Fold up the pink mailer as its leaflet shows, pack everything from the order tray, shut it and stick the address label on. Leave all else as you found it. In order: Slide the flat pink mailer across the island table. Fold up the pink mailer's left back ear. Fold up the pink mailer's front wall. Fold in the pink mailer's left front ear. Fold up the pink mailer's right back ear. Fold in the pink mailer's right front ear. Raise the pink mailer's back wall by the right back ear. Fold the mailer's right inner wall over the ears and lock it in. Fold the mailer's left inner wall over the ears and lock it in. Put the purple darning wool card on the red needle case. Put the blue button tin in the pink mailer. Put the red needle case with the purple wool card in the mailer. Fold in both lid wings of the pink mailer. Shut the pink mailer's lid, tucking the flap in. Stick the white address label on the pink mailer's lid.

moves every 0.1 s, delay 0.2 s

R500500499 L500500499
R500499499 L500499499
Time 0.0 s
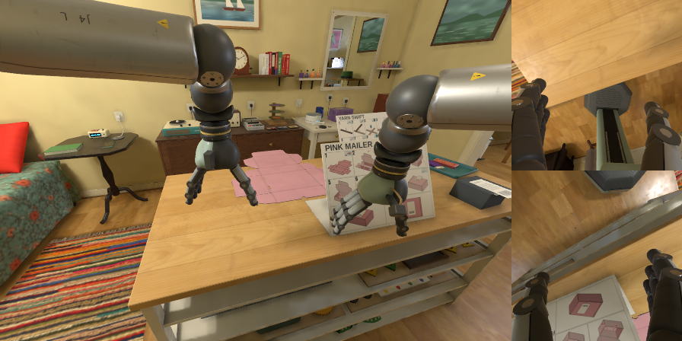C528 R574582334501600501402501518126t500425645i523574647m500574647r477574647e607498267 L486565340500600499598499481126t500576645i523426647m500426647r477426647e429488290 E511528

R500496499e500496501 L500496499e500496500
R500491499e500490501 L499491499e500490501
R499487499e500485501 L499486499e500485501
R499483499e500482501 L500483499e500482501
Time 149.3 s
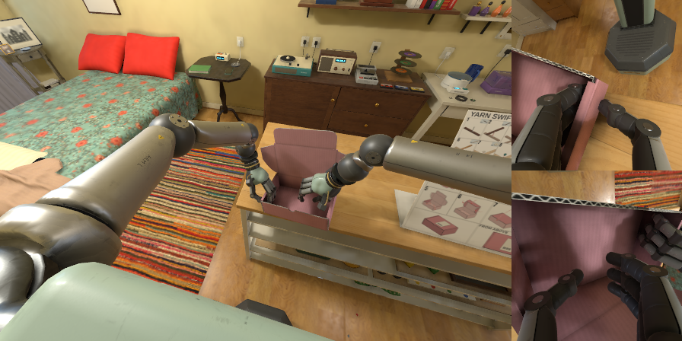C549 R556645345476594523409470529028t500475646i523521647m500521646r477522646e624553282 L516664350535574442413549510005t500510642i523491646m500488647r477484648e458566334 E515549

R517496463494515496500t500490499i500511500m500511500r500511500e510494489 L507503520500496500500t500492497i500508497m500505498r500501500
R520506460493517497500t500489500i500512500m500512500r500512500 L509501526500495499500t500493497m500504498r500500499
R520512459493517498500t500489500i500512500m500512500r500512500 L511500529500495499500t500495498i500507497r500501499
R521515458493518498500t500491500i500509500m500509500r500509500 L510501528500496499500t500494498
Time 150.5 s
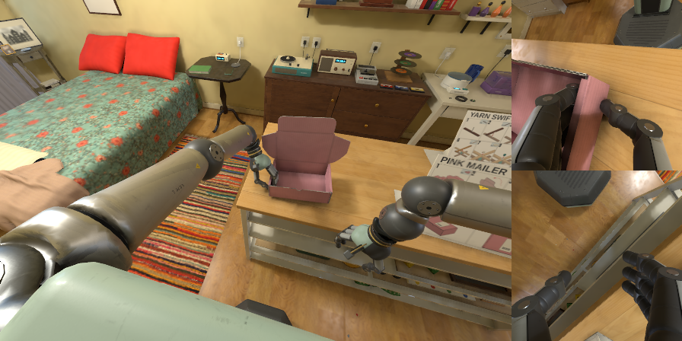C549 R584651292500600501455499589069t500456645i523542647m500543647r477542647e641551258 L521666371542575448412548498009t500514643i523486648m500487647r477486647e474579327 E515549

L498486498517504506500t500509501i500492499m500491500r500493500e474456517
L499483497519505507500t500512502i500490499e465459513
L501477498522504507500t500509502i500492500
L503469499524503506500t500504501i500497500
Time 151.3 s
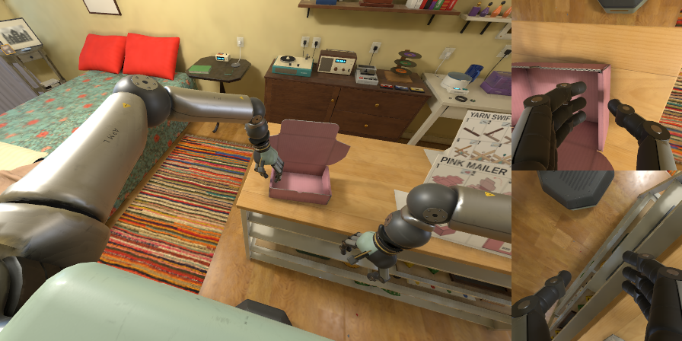C549 R585651291500600500457500590069t500456645i523542647m500543647r477542647e642550257 L521648373526596493406527522028t500524645i523477647m500478647r477479647e449547336 E515549

L468484488499484505500t500502500i500498500m500498500r500498500
L469492479499485505500t500506500i500495500m500495500r500494500e473492495
L470500472499486505500t500509500i500491500m500492500r500491500e472495494
L469508466498486505500t500511500i500490500m500490500r500489500e471499493
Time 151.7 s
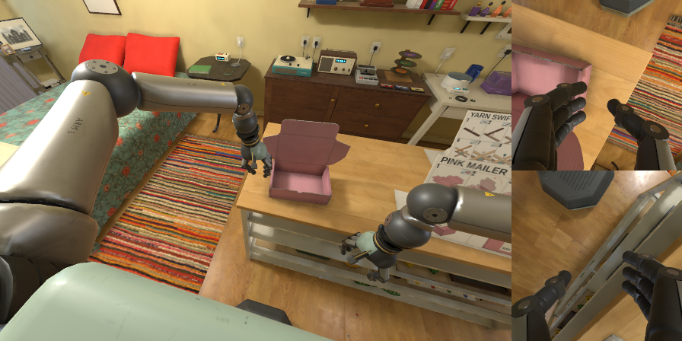C549 R585652291500600500457500590069t500456645i523542647m500543647r477542647e642550257 L508639369520598498402520499029t500524645i523477647m500477647r477478647e437540335 E515549

L469512462498487504500t500512500i500489500m500489500r500489500
L470512460499487504500t500512500i500488500m500488500r500488500
L470512460499486505500t500511500i500489500m500489500r500490500
L470513461499487505500
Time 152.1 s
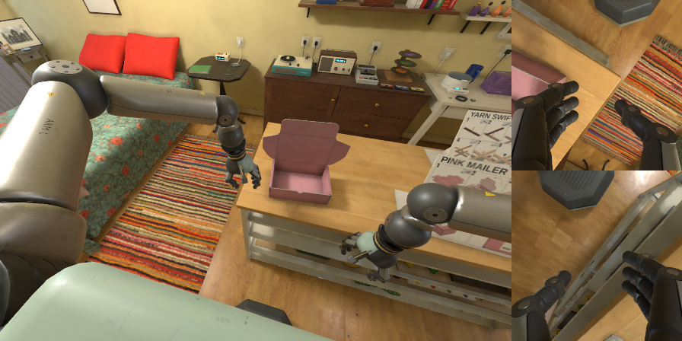C549 R585651291500600500457500590069t500456645i523542647m500543647r477542647e642550257 L494641354513599500403513478052t500535645i523466647m500466647r477466647e423539331 E515549

L470513461499487504500e478504491
L469513460499486504500
L470512460499487504500
L470513460499487505500r500499500
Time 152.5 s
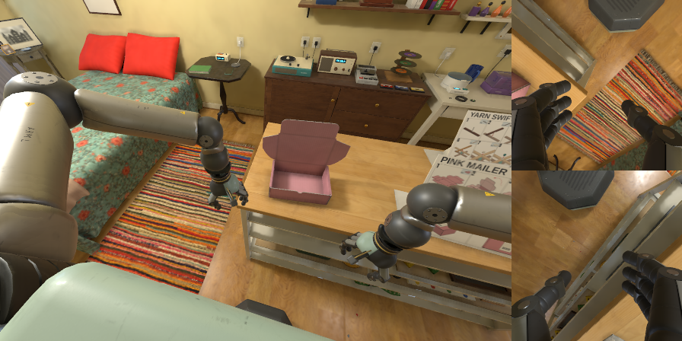C549 R585652291500600500457500590069t500456645i523542647m500543647r477542647e642550257 L481647338507600501409506458069t500544645i523457647m500457647r477458647e412542327 E515549

L474511466499488504500
L486506481499494502500
hold
L500501499
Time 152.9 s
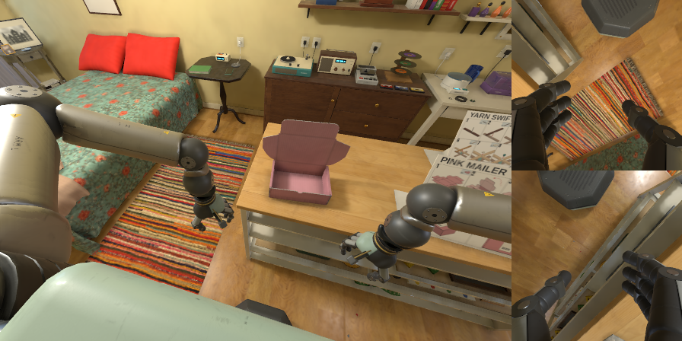C549 R585652291500600500457500590069t500456645i523542647m500543647r477542647e642550257 L469652322501600500418501443069t500544645i523457647m500457647r477458647e404546323 E515549

hold
E495501
E477502
E451503
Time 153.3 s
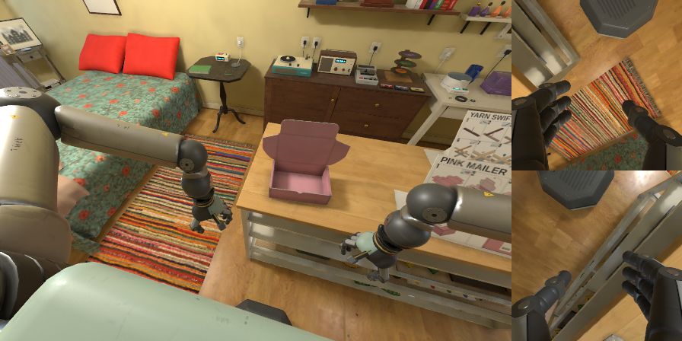C549 R585652291500600500457500590069t500456645i523542647m500543647r477542647e642550257 L469652322500600500418500443069t500544645i523457647m500457647r477457647e404547323 E515549

E430504
E429504
E450503
hold
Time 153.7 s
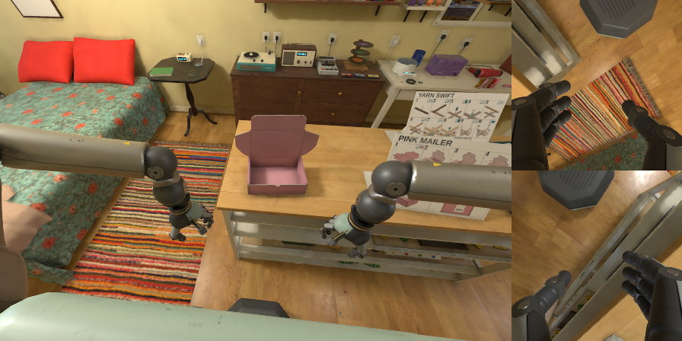C550 R570651306500600500439500579069t500456645i523542647m500543647r477542647e633550285 L450651312500600500432500427069t500544645i523457647m500457647r477457647e387546300 E503550

hold
hold
hold
hold
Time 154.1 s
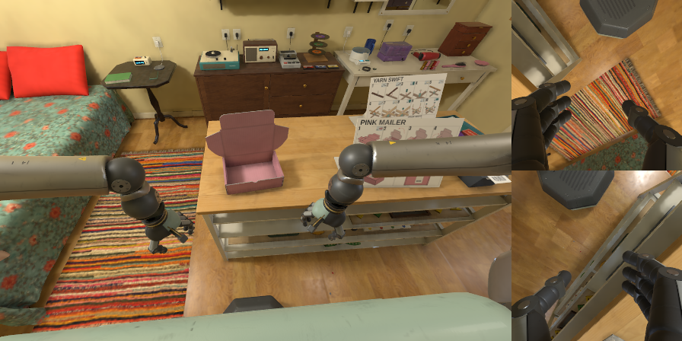C551 R560651314500600500430500571069t500456645i523542647m500543647r477542647e625550302 L440651305500600500442500419069t500544645i523457647m500457647r477457647e379546284 E495550

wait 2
B500498500
B499495501
B498492501
L501500499 B498488502
B498484503
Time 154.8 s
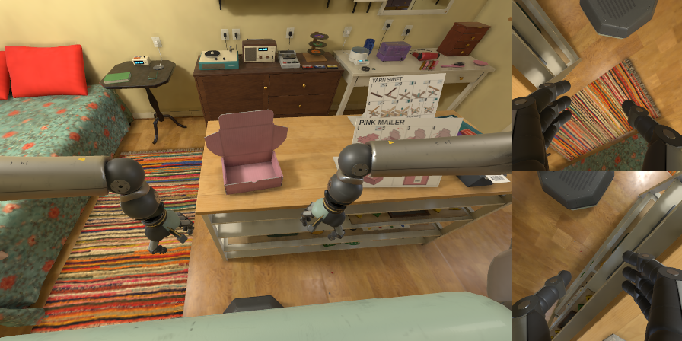C551 R560651314500600500429500571069t500456645i523542647m500543647r477542647e625550302 L440651305500600500442500419069t500544645i523457647m500457647r477457647e378546284 E495550

B497481503
B497478504
B496475505
B496471505
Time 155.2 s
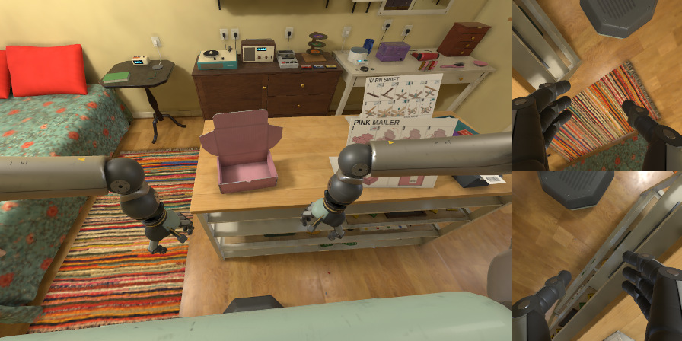C551 R560651314500600500429500571069t500456645i523542647m500543647r477542647e624550302 L440651305500600500442500419069t500544645i523457647m500457647r477457647e377546284 E495550

B495468505
B495465506
B494461507
B494458507
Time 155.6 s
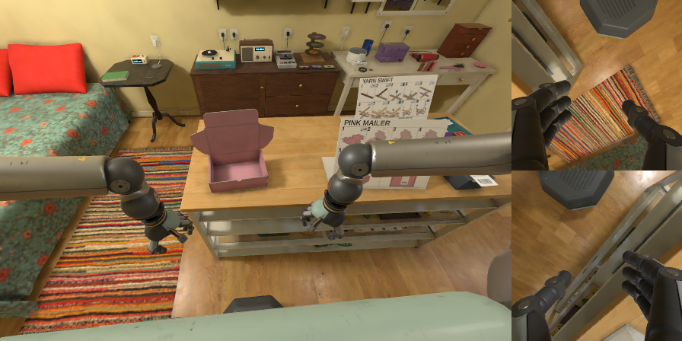C551 R560651314500600500429500571069t500456645i523542647m500543647r477542647e623550302 L440651305500600500442500419069t500544645i523457647m500457647r477457647e377546284 E495550

B493456508
B493453508
B493450509
B492447510
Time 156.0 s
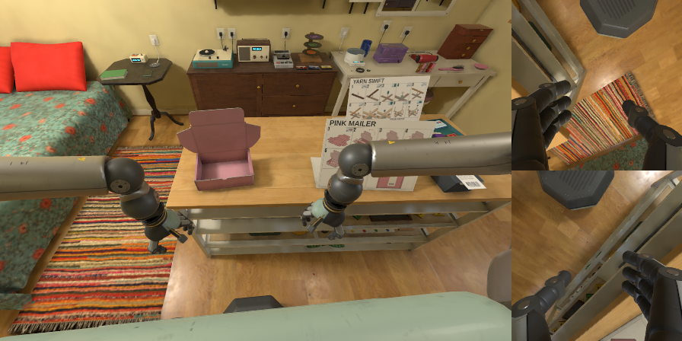C551 R560651314500600500429500571069t500456645i523542647m500543647r477542647e622550302 L440651305500600500442500419069t500544645i523457647m500457647r477457647e376546284 E495550

B492446510
B491442510
B491440510
B491438511
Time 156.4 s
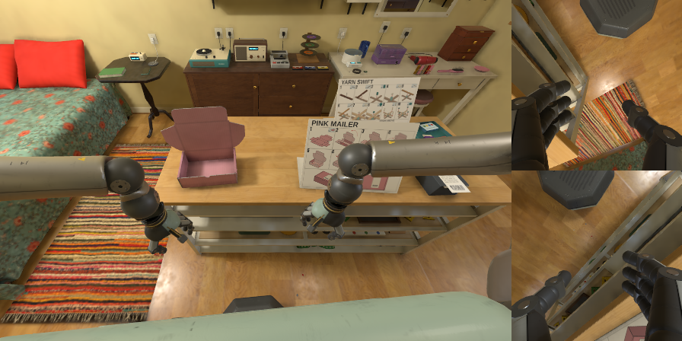C550 R560651314500600500429500571069t500456645i523542647m500543647r477542647e622550302 L440651305500600500442500419069t500544645i523457647m500457647r477457647e376546284 E495550

B491437511
B490434511
B490433511
B490432512
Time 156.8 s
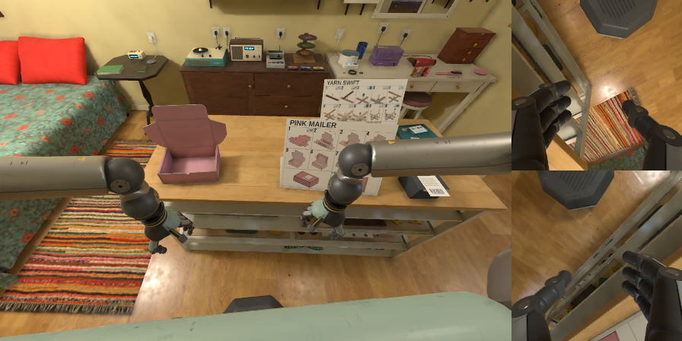C551 R560651314500600500429500571069t500456645i523542647m500543647r477542647e625550302 L440651305500600500442500419069t500544645i523457647m500457647r477457647e379546284 E495550

B490431513
B490430513
B490429512
B490426513
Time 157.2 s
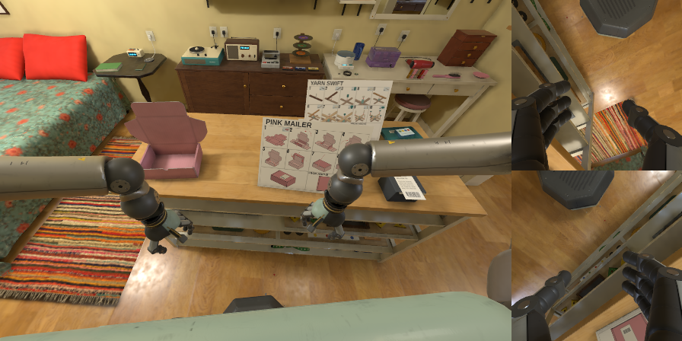C550 R560651314500600500429500571069t500456645i523542647m500543647r477542647e621550302 L440651305500600500442500419069t500544645i523457647m500457647r477457647e375546285 E495550

B490426513
B489426513
B489425513
B489425513
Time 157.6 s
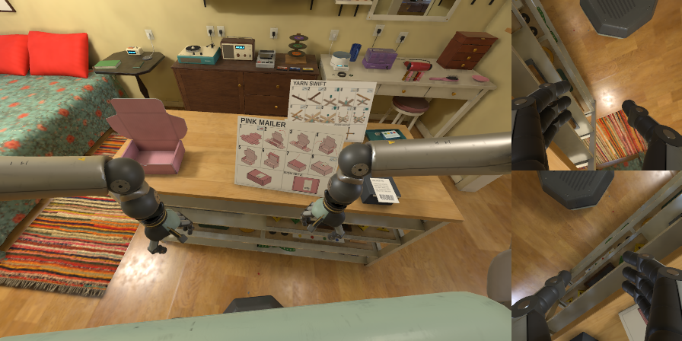C551 R560651314500600500429500571069t500456645i523542647m500543647r477542647e621550302 L440651305500600500442500419069t500544645i523457647m500457647r477457647e374546285 E495550

B489425513
B489427513
B490426513
B490427513
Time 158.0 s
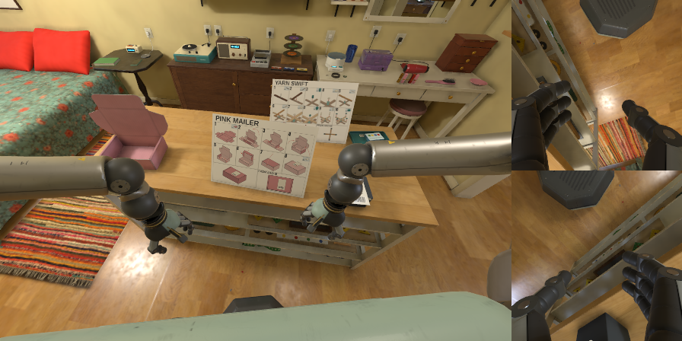C550 R559651314500600500429500571069t500456645i523542647m500543647r477542647e621550302 L440651305500600500442500419069t500544645i523457647m500457647r477457647e374546285 E495550

B489428512
B489428512
B490428513
B490431513
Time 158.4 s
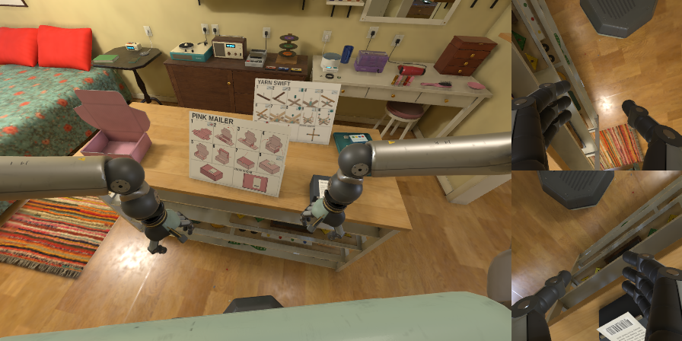C551 R560651314500600500429500571069t500456645i523542647m500543647r477542647e621550301 L440651305500600500442500419069t500544645i523457647m500457647r477457647e375546284 E495550

B490432512
B490433511
B491435511
B491438511
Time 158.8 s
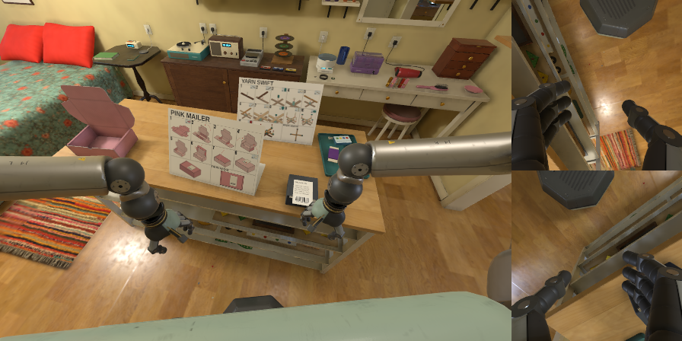C551 R560651314500600500429500571069t500456645i523542647m500543647r477542647e622550302 L440651305500600500442500419069t500544645i523457647m500457647r477457647e375546284 E495550

B491439511
B491441510
B492444510
B492447510
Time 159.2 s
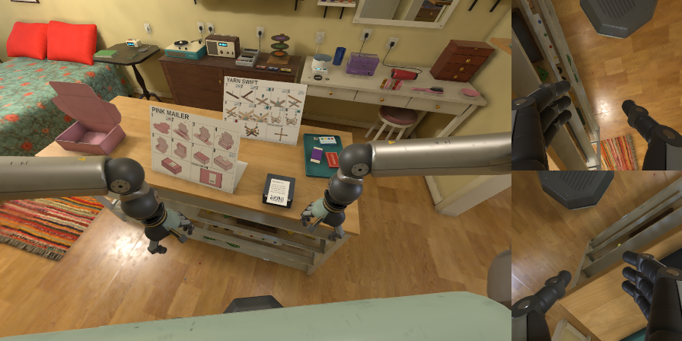C551 R560651314500600500429500571069t500456645i523542647m500543647r477542647e622550302 L440651305500600500442500419069t500544645i523457647m500457647r477457647e375546284 E495550

B492447509
B493450509
B494455508
B493457507
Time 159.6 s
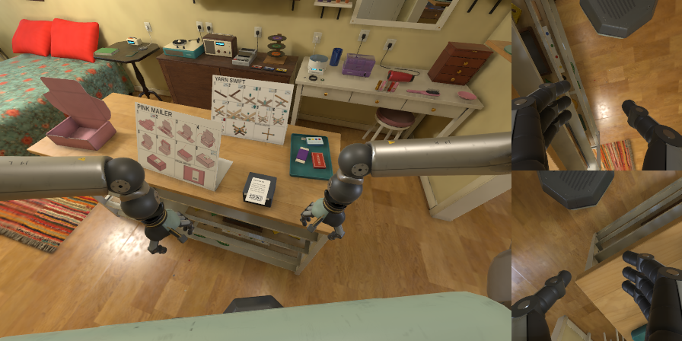C551 R560651314500600500429500571069t500456645i523542647m500543647r477542647e622550302 L440651305500600500442500419069t500544645i523457647m500457647r477457647e376546284 E495550

B494460507
B494463507
B495466506
B495468505
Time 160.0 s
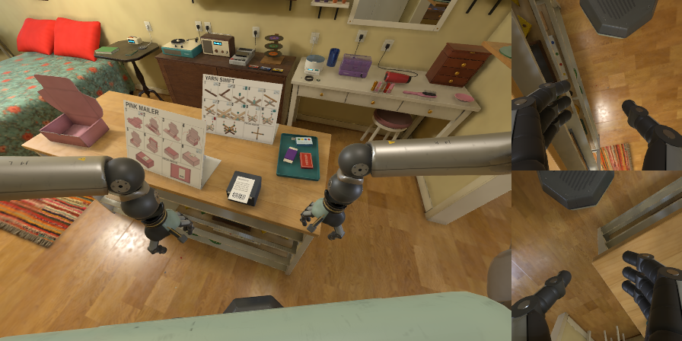C550 R560651314500600500429500571069t500456645i523542647m500543647r477542647e623550302 L440651305500600500442500419069t500544645i523457647m500457647r477457647e376546284 E495550

B496471505
B496475505
B497479504
B498483503
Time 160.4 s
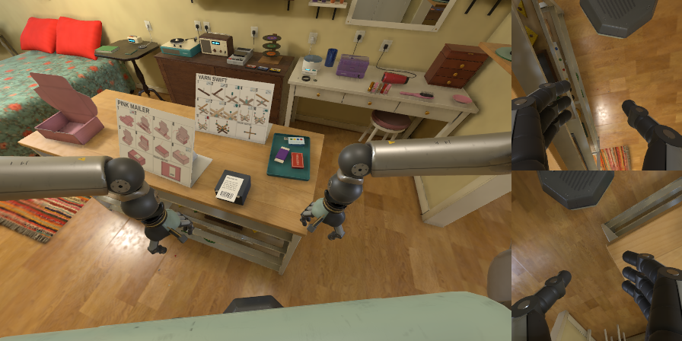C551 R559651314500600500429500571069t500456645i523542647m500543647r477542647e623550302 L440651305500600500442500419069t500544645i523457647m500457647r477457647e377546284 E495550

B498486502
B498490502
B499493501
hold
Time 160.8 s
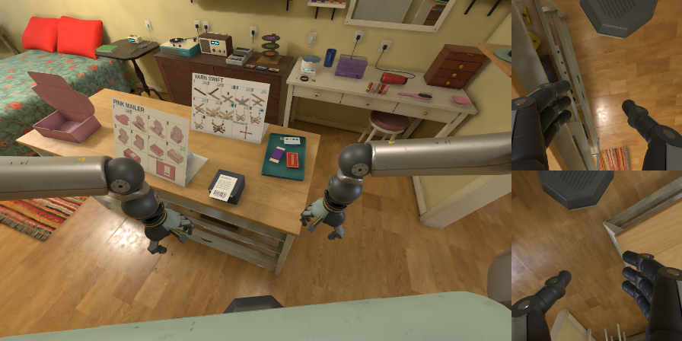C551 R560651314500600500429500571069t500456645i523542647m500543647r477542647e624550302 L440651305500600500442500419069t500544645i523457647m500457647r477457647e378546284 E495550

hold
hold
hold
hold
